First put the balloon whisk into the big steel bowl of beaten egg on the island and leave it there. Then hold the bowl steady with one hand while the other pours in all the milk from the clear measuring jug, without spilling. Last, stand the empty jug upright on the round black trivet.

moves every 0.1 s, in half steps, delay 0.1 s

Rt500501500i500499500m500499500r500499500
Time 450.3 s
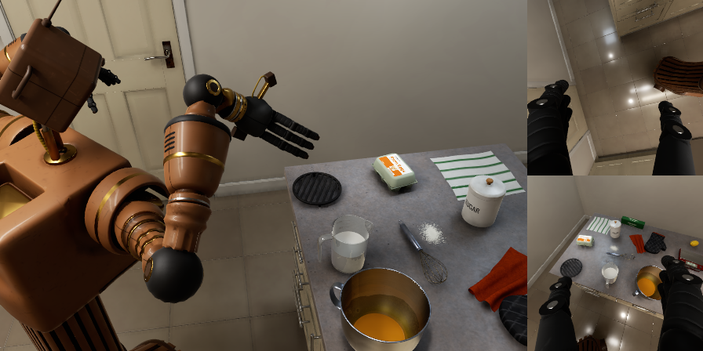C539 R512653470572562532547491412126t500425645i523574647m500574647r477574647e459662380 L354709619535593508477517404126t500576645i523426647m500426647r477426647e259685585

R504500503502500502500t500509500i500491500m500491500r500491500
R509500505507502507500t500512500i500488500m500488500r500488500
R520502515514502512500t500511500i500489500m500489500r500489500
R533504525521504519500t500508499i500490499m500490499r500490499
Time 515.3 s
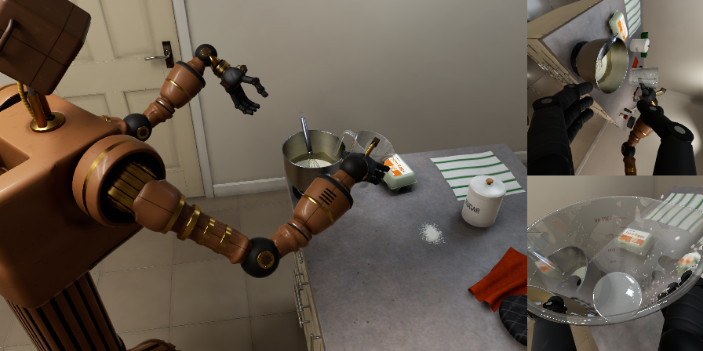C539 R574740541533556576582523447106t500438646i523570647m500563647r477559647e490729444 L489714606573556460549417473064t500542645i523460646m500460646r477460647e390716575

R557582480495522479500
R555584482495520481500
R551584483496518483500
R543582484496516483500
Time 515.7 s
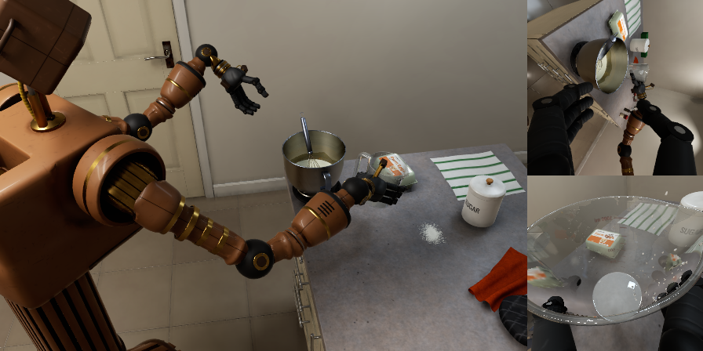C539 R588758536552552568575509435106t500438646i523570647m500563647r477559647e486733449 L489714606572556460549417473064t500542645i523460646m500460646r477460647e391716574

R534578491498514486500
R525568496497510492500
R517558496499508494500
R508544497
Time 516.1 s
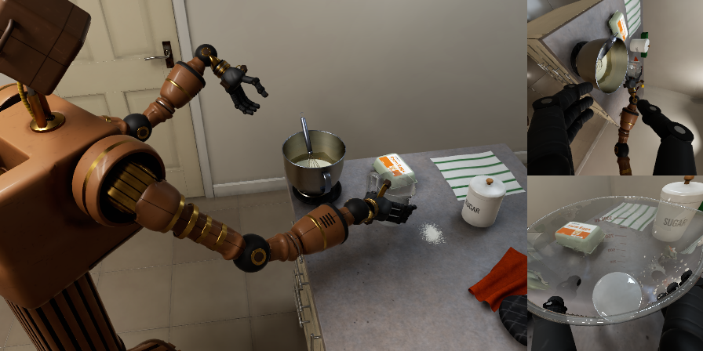C539 R596774534562548562570501429106t500438646i523570647m500563647r477559647e485735457 L489714606573556460549417473064t500542645i523460646m500460646r477460647e390716575

R501534496
R500520498500502500500
R498512498 L501498496
R498504498
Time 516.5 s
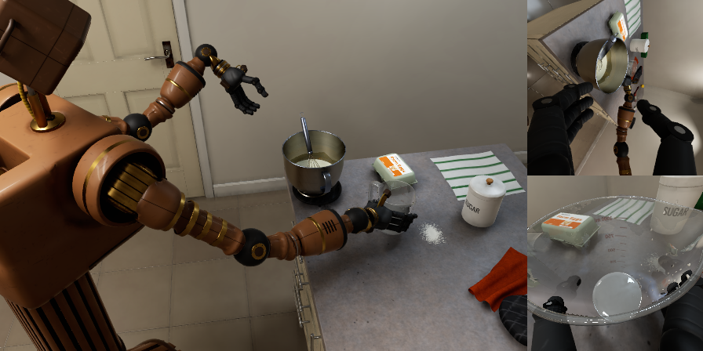C539 R597781533564547561569500427106t500438646i523570647m500563647r477559647e485735460 L489714606573556460549417473064t500542645i523460646m500460646r477460647e391716575

R500504498 L498500500
hold
R498500500
hold
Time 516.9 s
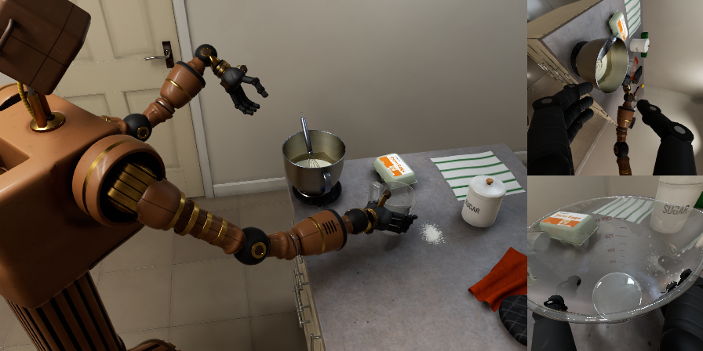C539 R597782533564547561568500427106t500438646i523570647m500563647r477559647e485735460 L489714606573556460549417473064t500542645i523460646m500460646r477460647e390716575

hold
hold
hold
hold
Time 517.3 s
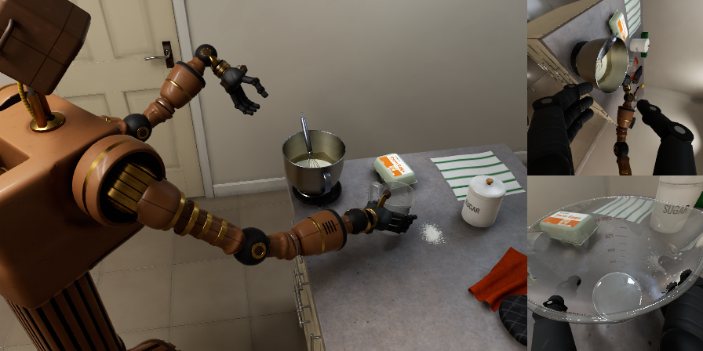C539 R597782533564547561568500427106t500438646i523570647m500563647r477559647e485735460 L489714606573556460549417473064t500542645i523460646m500460646r477460647e390716574

hold
hold
hold
hold
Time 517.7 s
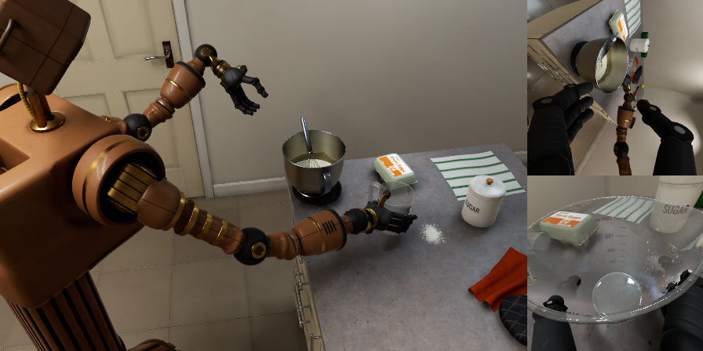C539 R597782533564547561568501427106t500438646i523570647m500563647r477559647e485735460 L489714606573556460549417473064t500542645i523460646m500460646r477460647e391716574

hold
hold
hold
R498500498 L498498498
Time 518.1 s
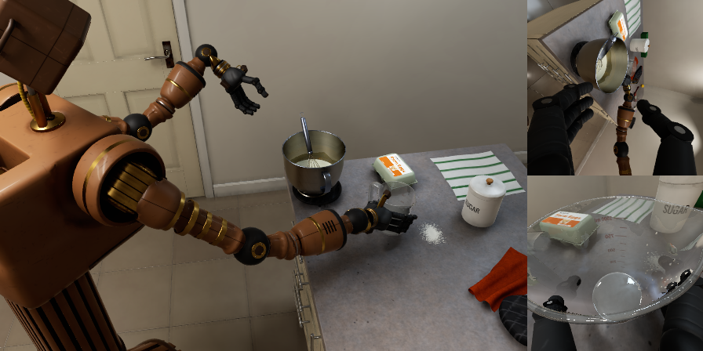C539 R597782534564547561569500427106t500438646i523570647m500563647r477559647e485735460 L489714606573556460549417473064t500542645i523460646m500460646r477460647e390716574

hold
hold
hold
hold
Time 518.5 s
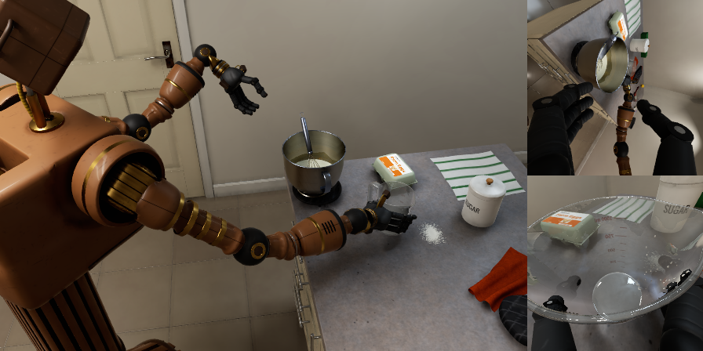C539 R596782533564547561569501427106t500438646i523570647m500563647r477559647e485735460 L488714606573556460549417473064t500542645i523460646m500460646r477460647e390716574

hold
hold
hold
R502500500
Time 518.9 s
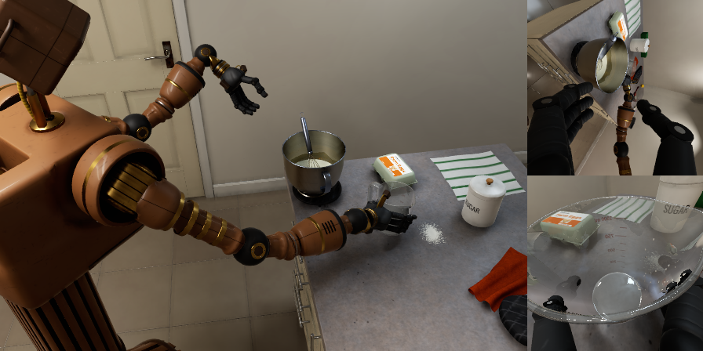C539 R596782533564547561569501427106t500438646i523569647m500562647r477558647e485735460 L489714606573556460549417473064t500542645i523460646m500460646r477460647e390716574

hold
hold
hold
hold
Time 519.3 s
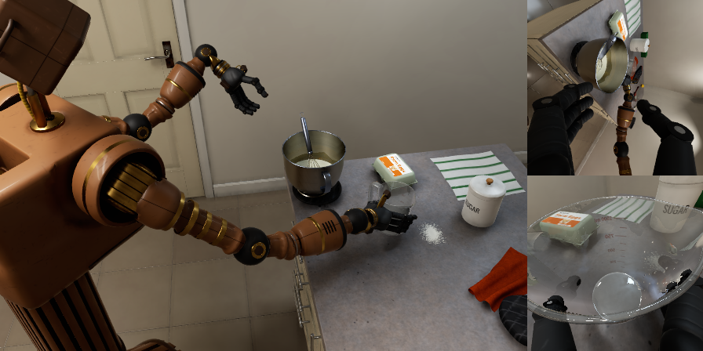C539 R597782533564547561568501427106t500438646i523569647m500562647r477558647e485735460 L489714606573556460549417473064t500542645i523460646m500460646r477460647e391716574

hold
hold
hold
Ri500496502m500482503r500477502
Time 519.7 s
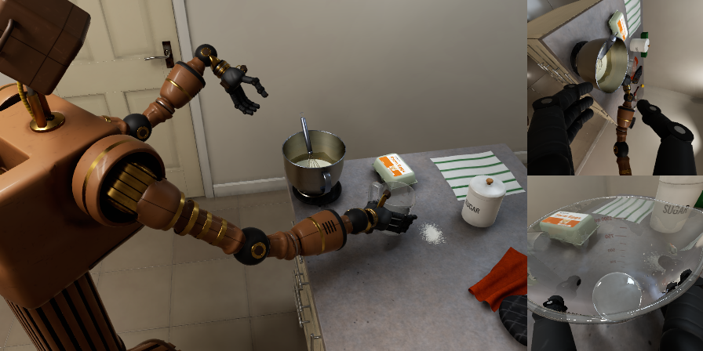C539 R597782533564547561568501427106t500438646i523569647m500562647r477558647e485735460 L489714606573556460549417473064t500542645i523460646m500460646r477460647e391716574

hold
hold
hold
hold
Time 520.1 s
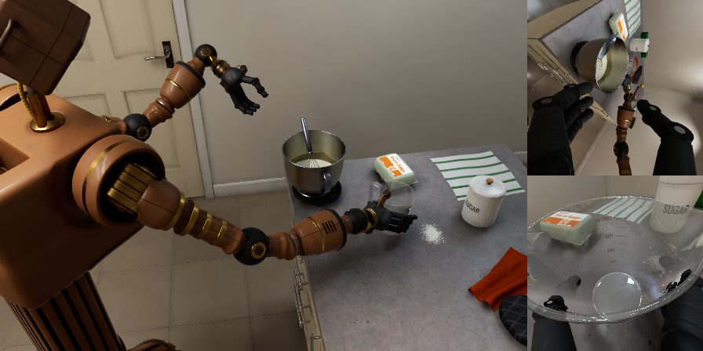C539 R597782533564547560568500427107t500438646i523571647m500563648r477559647e485735460 L489714606573556460549417473064t500542645i523460646m500460646r477460647e391716575

hold
L498498500
R498500498
R500500502
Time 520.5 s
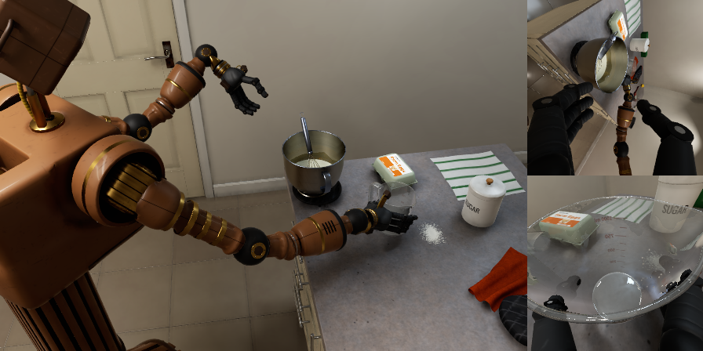C539 R597782533564547560568500427107t500438646i523571647m500563648r477558647e485735460 L489714606573556460549417473064t500542645i523460646m500460646r477460647e391716574

hold
hold
hold
hold
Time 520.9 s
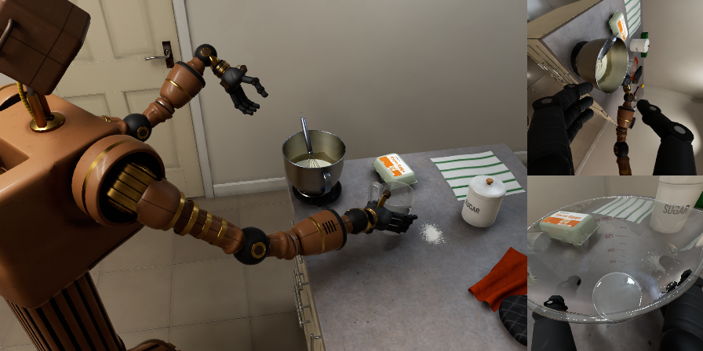C539 R597782534564547561569500427106t500438646i523571647m500563648r477558647e485735460 L489714606573556460549417473064t500542645i523460646m500460646r477460647e390716575

hold
R500500498
R500502498t500526501i500495501m500484502r500480501
Rt500511501i500498500m500494501r500492501
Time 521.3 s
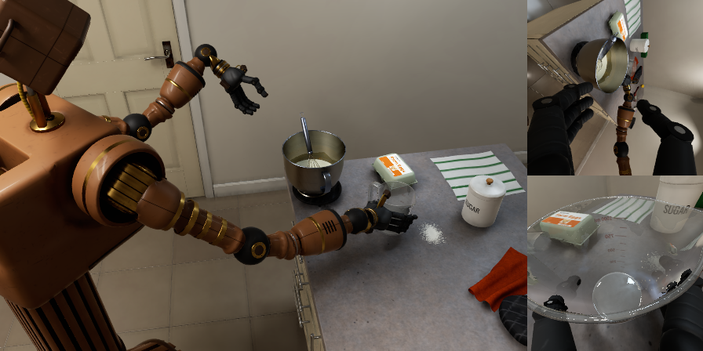C539 R597782534564547561569500427107t500438646i523571647m500563648r477558647e485735460 L489714606573556460549417473064t500542645i523460646m500460646r477460647e390716574

Rt500499500i500501500m500501500r500501500
Rt500498500i500503500m500502500r500502500
Rt500497500m500503500r500503500
Rt500497500m500504500r500504500
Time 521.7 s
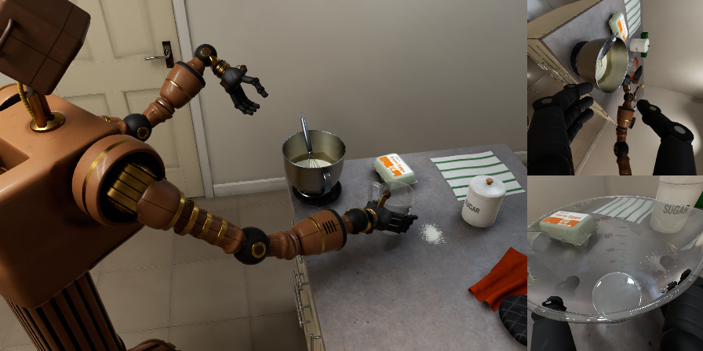C539 R597782533564547561569500427111t500435646i523573646m500565648r477560647e485735460 L489714606573556460549417473064t500542645i523460646m500460646r477460647e390716574

Rt500490500m500507500r500512500
Rm500506500r500511500
Rt500493499m500505499r500508499
Ri500501500
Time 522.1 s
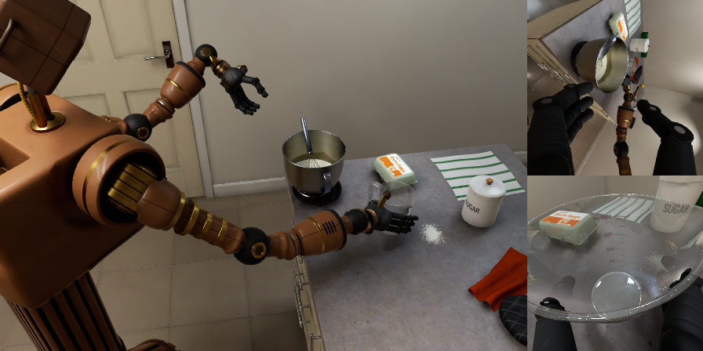C539 R597782533564547561569500427126t500426646i523574647m500572647r477572647e485735460 L489714606573556460549417473064t500542645i523460646m500460646r477460647e391716574

Rr500501500
Rr500501500
Rt500499500i500499500 L498498498
R495494495t500499500
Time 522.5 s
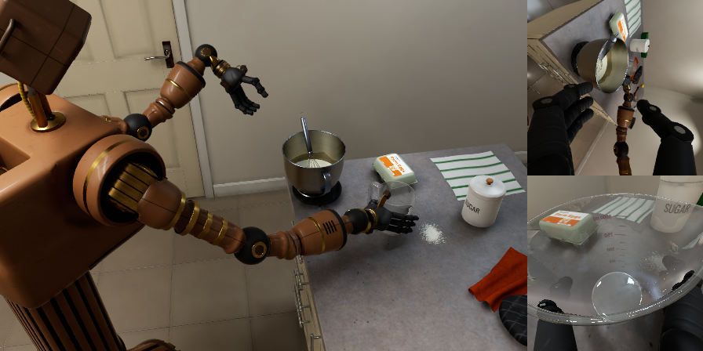C539 R597782534564547561569500427126t500425645i523575646m500574647r477574647e485735460 L489714606573556460549417473064t500542645i523460646m500460646r477460647e390716574

R493494493
R490492486
R483484481
R473478476
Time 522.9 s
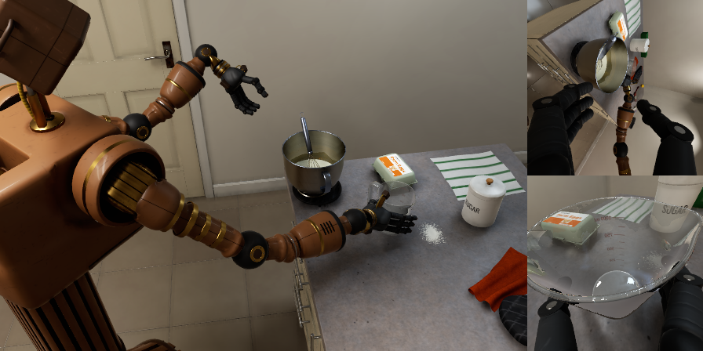C539 R595781531564547560568500427126t500424645i523574646m500574647r477574647e483737454 L489714606572556460549417473064t500542645i523460646m500460646r477460647e391716574

R468472471
R464464470 L496498499
R464458469
R466452469
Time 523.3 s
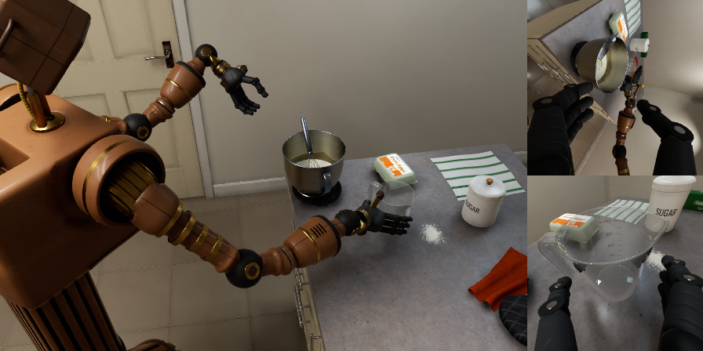C539 R588774525564547560568500427126t500425645i523574646m500574647r477574647e480738439 L489714606572556460549417473064t500542645i523460646m500460646r477460647e390716575

R466446469
R468440469
R468438471
R473444476
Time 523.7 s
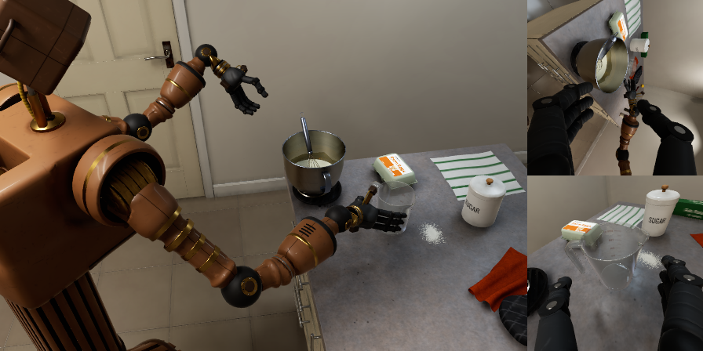C539 R580761518564547560568500427126t500425645i523574646m500574647r477574647e481731422 L489714606572556460549417473064t500542645i523460646m500460646r477460647e390716575

R479454481
R484468488
R491480493
R496490497
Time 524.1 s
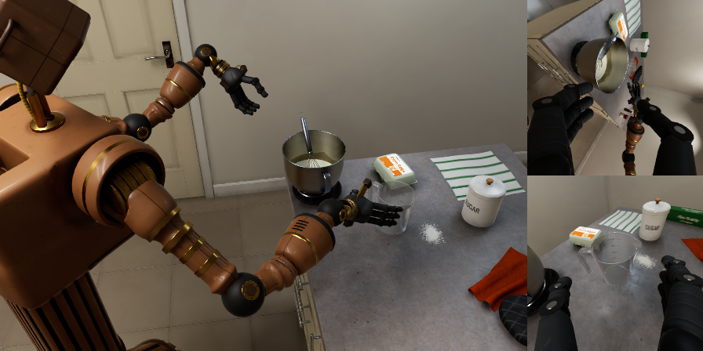C539 R576753514564547560568500427126t500425645i523574646m500574647r477574647e483723413 L489714606573556460549417473064t500542645i523460646m500460646r477460647e390716575

hold
hold
hold
hold
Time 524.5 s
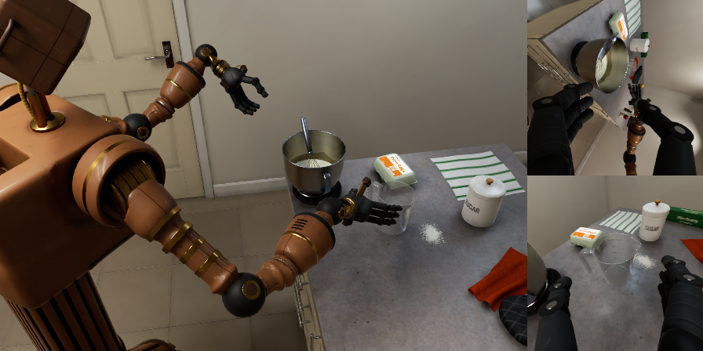C539 R576752514564547561569500427126t500425645i523574646m500574647r477574647e483723413 L489714606573556460549417473064t500542645i523460646m500460646r477460647e390716575

hold
hold
hold
R498498498
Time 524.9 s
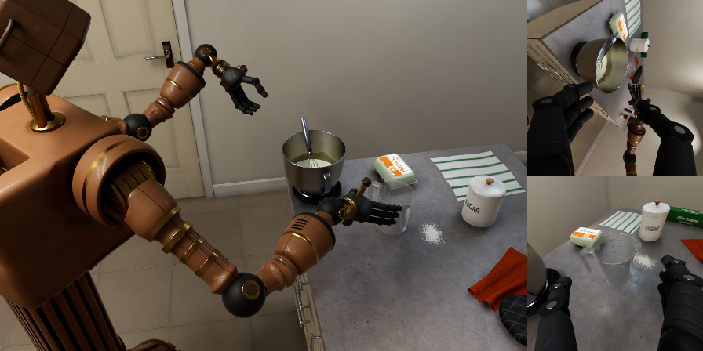C539 R576752514564547561569500427126t500425645i523574646m500574647r477574647e483723413 L489714606573556460549417473064t500542645i523460646m500460646r477460647e390716575

hold
hold
hold
hold
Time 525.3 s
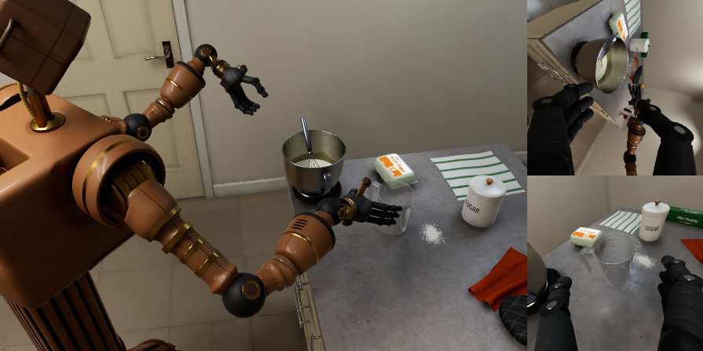C539 R576752514564547561569500427126t500425645i523574646m500574647r477574647e483723413 L489714606573556460549417473064t500542645i523460646m500460646r477460647e390716575

hold
hold
hold
hold
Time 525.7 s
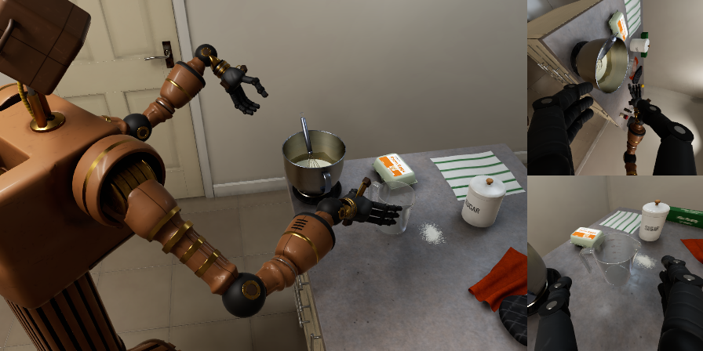C539 R576752514564547561569500427126t500425645i523574646m500574647r477574647e483723413 L489714606573556460549417473064t500542645i523460646m500460646r477460647e390716575

hold
hold
hold
R498498498 L498498498
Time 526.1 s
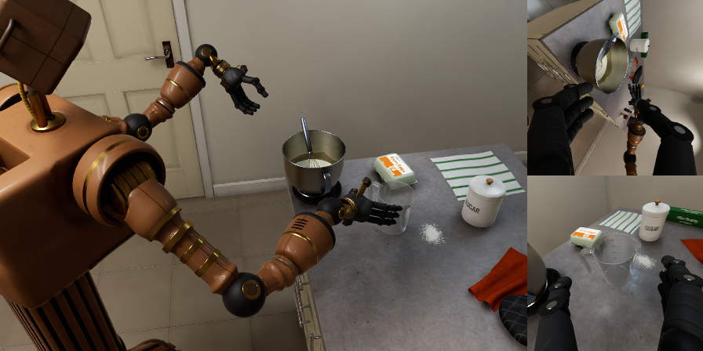C539 R576752514564547560568500427126t500425645i523574646m500574647r477574647e483723413 L489714606572556460549417473064t500542645i523460646m500460646r477460647e391716574

R498498500t500507500i500493500m500493500r500493500
R497500506496496497500t500512500i500488500m500488500r500488500
R495498509494494497500t500512500i500488500m500488500r500489500
R490496511493490495500t500510500i500489500m500489500r500489500
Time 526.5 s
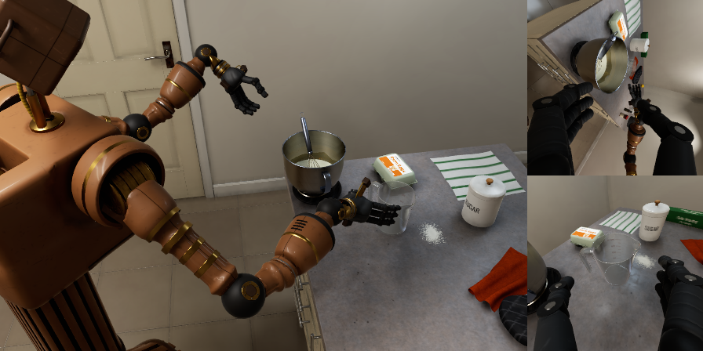C539 R575752514564547561570498428114t500433645i523565647m500565647r477565647e483723413 L489714606573556460549417473064t500542645i523460646m500460646r477460647e390716574

R484494512491484493500t500507500i500489500m500489500r500489500 L498498500
R480494513487480492500t500506500i500488500m500489500r500489500
R477492517485476492500t500506500i500489500m500489500r500489500
R475492519483474489500t500507499i500488500m500489500r500489500 L500500498
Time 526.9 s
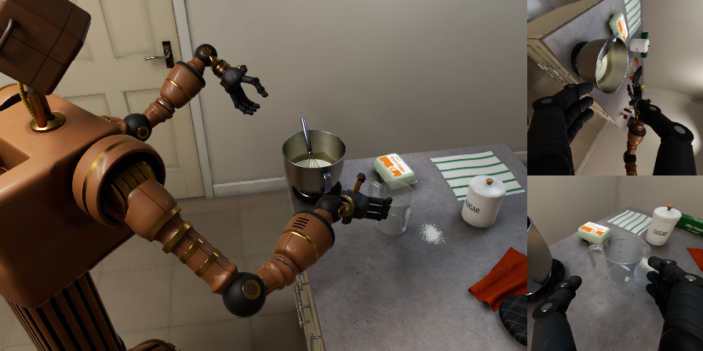C539 R571751517558549565578489439093t500441646i523551647m500552647r477552647e484723413 L489714606573556460549417473064t500542645i523460646m500460646r477460647e390716575

R473492520482472487500t500508499i500488500m500489500r500489500
R472492524481470489500t500509500i500488500m500488500r500489500
R472490524481472489500t500509500i500488500m500488500r500488500
R473492522481472489500t500510500i500490500m500489500r500488500
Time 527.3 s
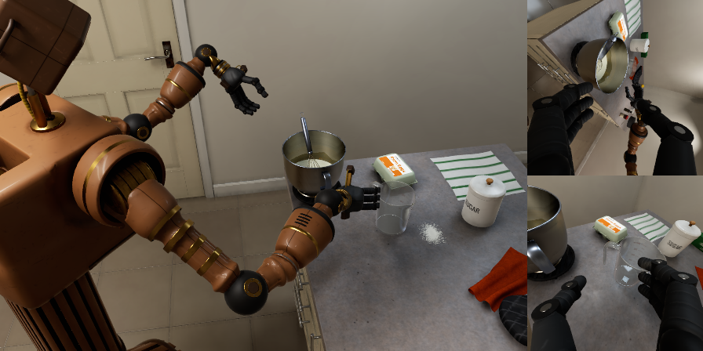C539 R565749523548554569588474459071t500449645i523538647m500539647r477539647e484723415 L489714606573556460549417473064t500542645i523460646m500460646r477460647e390716575

R473492522481470489500t500510500i500495500m500495500r500495500
R472492524481472489500t500510500i500496500m500495500r500495500 L500498500
R474492525481472489500t500511500
R474492525481472489500t500501500m500498500
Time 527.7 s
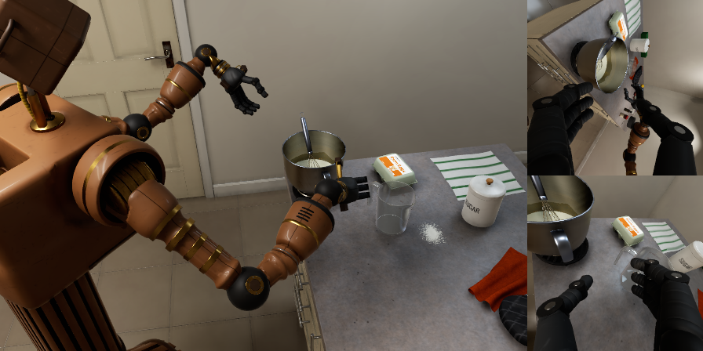C539 R559748528538561570591462484053t500460645i523530647m500531647r477531647e485725421 L489714606573556460549417473064t500542645i523460646m500460646r477460647e391716575

R473492522481472489500t500509498i500494499m500494499r500493499
R473490522481472489500t500505500i500499500m500499500r500499500
R472490524482472487500t500505500i500501500
R472492524482472487500t500503500m500502500
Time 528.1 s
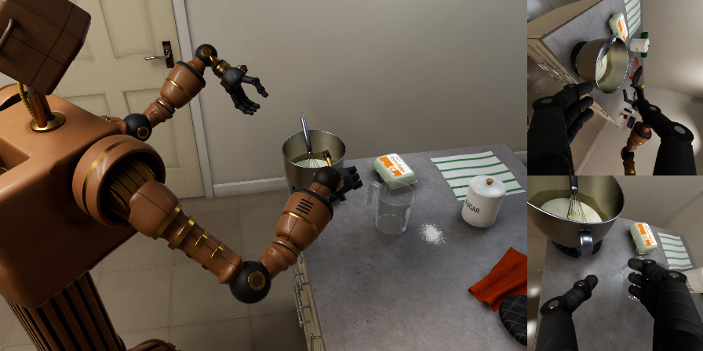C539 R553746533528568568588453510042t500467645i523527646m500527647r477527647e486729429 L489714606573556460549417473064t500542645i523460646m500460646r477460647e391716575

R472492524481472489500t500502500
R474492525481472489500
R474492525481470489500
R472492524481472489500
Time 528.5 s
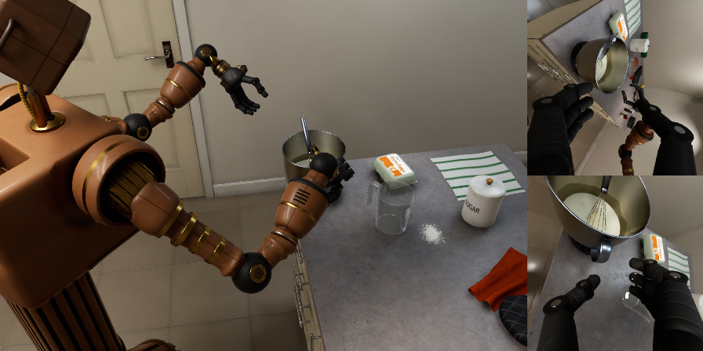C539 R547745539520575563578449535042t500469645i523529647m500529647r477528647e486732440 L489714606573556460549417473064t500542645i523460646m500460646r477460647e391716575

R472490524481472489500
R470490524481472489500
R470490524481472489500
R472492524481472489500
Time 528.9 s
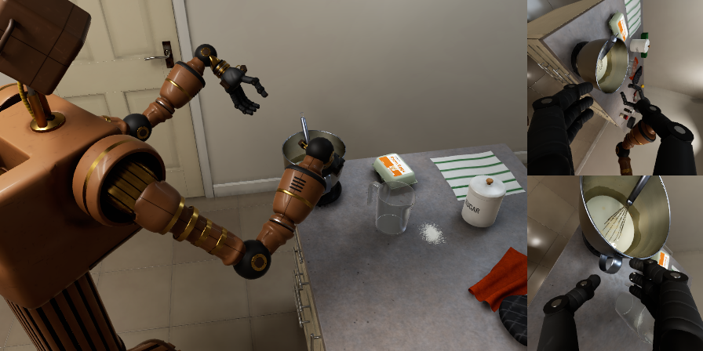C539 R540743544514582556563449559042t500469645i523529647m500529647r477528647e485735453 L489714606573556461549417473064t500542645i523460646m500460646r477460647e390716574

R474492525481472489500 L502500500
R474492525481472489500
R472492524482474487500
R473492522481474489500
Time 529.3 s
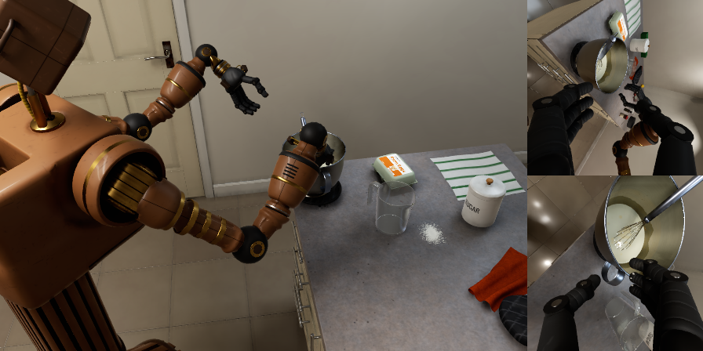C539 R534742549510588546544454577042t500469645i523529647m500529647r477528647e482736467 L489714606572556460549417473064t500542645i523460646m500460646r477460647e391716575

R475492521485476492500
R479494519487482492500
R486496514491486493500
R491496509495490495500
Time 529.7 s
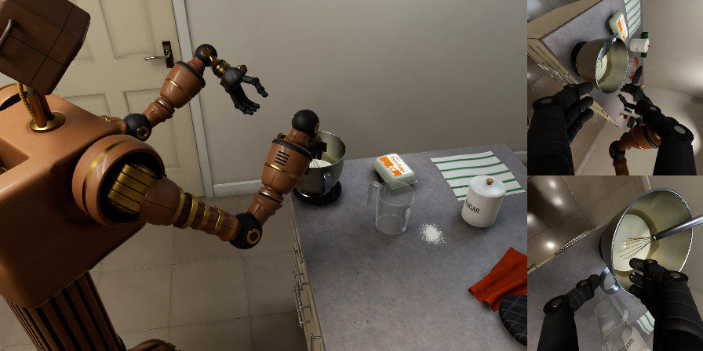C539 R529741554509592538527461588042t500469645i523529647m500529647r477528647e479736478 L489714606573556460549417473064t500542645i523460646m500460646r477460647e391716575

R495498503496496497500
R498498500498498500500
hold
hold
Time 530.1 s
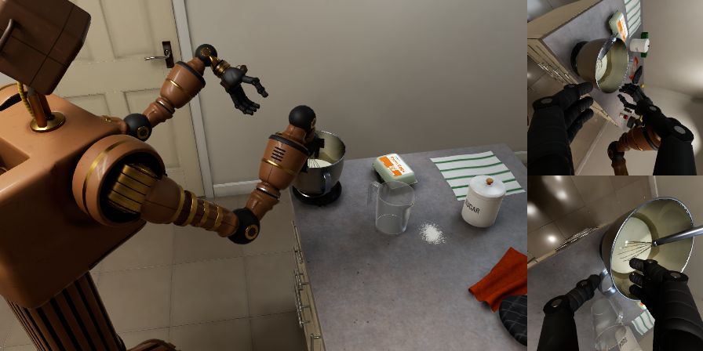C539 R528741554509593536523463590042t500469645i523529647m500529647r477528647e479736479 L489714606573556460549417473064t500542645i523460647m500460646r477460647e390716575

hold
hold
R498500500
hold
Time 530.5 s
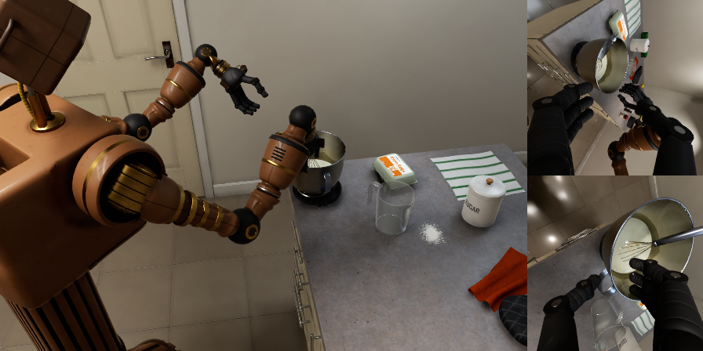C539 R529741555509593536523463590042t500469645i523529647m500529647r477528647e479736479 L489714606573556460549417473064t500542645i523460646m500460646r477460647e390716575

hold
hold
hold
hold
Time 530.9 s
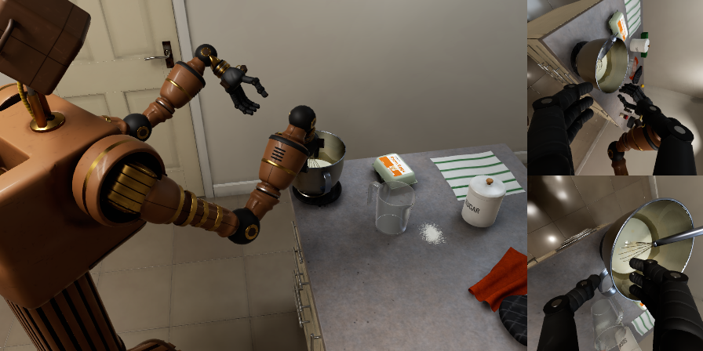C539 R528741555509593536523463590042t500469645i523529647m500529647r477528647e479736479 L489714606573556460549417473064t500542645i523460646m500460646r477460647e390716575

hold
hold
hold
hold
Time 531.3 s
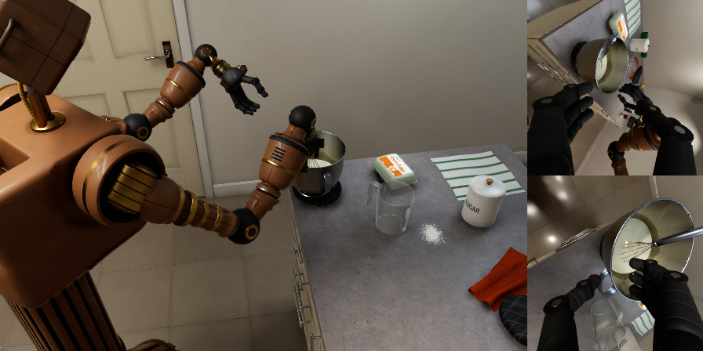C539 R528741555509593536523463590042t500469645i523529647m500529647r477528647e479736479 L489714606573556460549417473064t500542645i523460646m500460646r477460647e390716575

hold
hold
hold
hold
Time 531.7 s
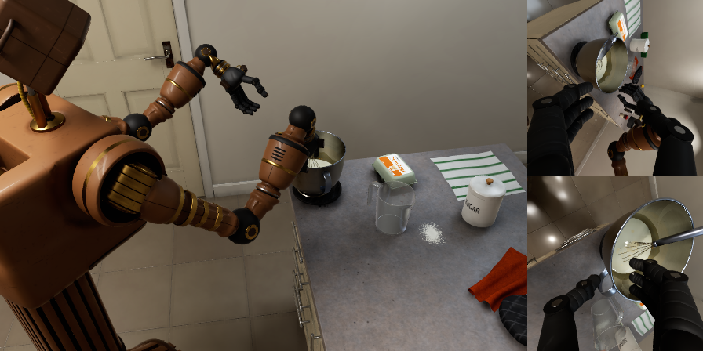C539 R528741555509593536523463590042t500469645i523529647m500529647r477528647e479736479 L489714606573556460549417473064t500542645i523460646m500460646r477460647e391716575

hold
hold
hold
hold
